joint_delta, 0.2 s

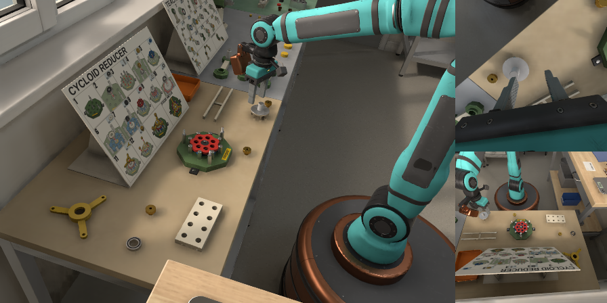R joints 23 -4 118 1 65 3, 543 -206 824, 0 1 -100, 45 89 1, 50. Camera 461 851 1465, 11 -76 -64, -97 -23 10

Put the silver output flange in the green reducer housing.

R536505513494481466500
